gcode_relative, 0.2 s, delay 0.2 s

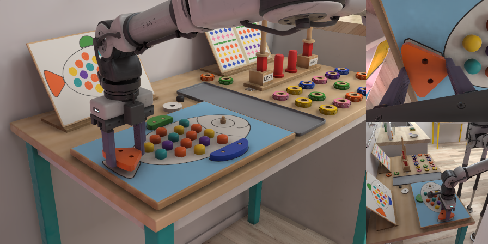R 690 220 813, 0 0 -100, -34 -94 0, 57. Base. Camera 254 837 1200, 41 -82 -40, -89 -45 -1

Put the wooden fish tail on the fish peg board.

G91 G1 X0.1 Y0.1 Z-4.5 A0.0 B0.0 C0.0 S47.1
